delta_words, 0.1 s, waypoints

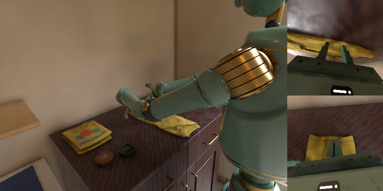R -36 456 1020, -62 69 37, 51 0 86, 2. L -37 467 890, 40 83 39, -70 0 72, 39. Base. Camera 487, -2 35 94, 100 6 0

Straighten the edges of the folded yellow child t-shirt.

R left 11 down 9 away 15 tipaway 1 cw 15 tipleft 1 open 1 L down 1 tipnear 1 open 1 B500499500
